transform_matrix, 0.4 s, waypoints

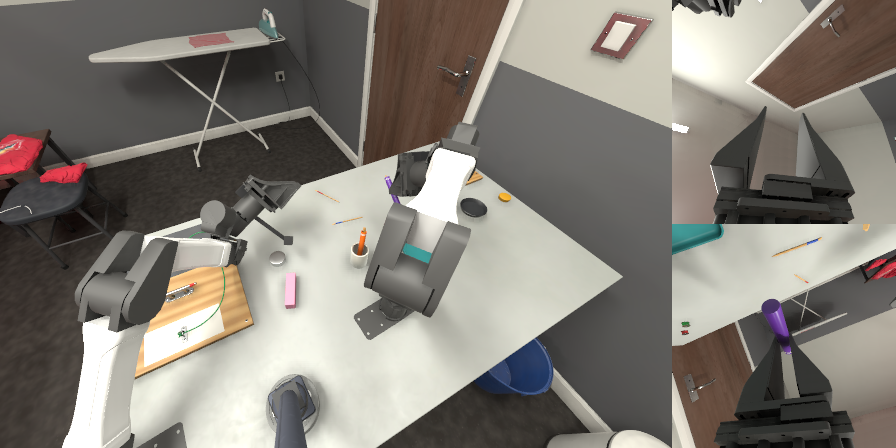R 266 -437 171, 82 4 -57, 10 97 21, 14. L 401 -212 188, 16 -90 41, 84 -9 -54, 44. Camera -94 -40 642, 55 -33 -76, -52 -86 0
right matrix: -0.565 0.104 0.819 0.266 0.233 0.972 0.037 -0.437 -0.792 0.212 -0.573 0.171; gripper: 0.014
left matrix: -0.522 0.837 0.164 0.401 -0.429 -0.092 -0.898 -0.212 -0.737 -0.539 0.408 0.188; gripper: 0.044

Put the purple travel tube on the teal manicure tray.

right matrix: -0.830 0.141 0.539 0.193 0.195 0.980 0.043 -0.483 -0.523 0.140 -0.841 0.070; gripper: 0.010
left matrix: -0.521 0.838 0.163 0.402 -0.430 -0.093 -0.898 -0.212 -0.737 -0.538 0.409 0.188
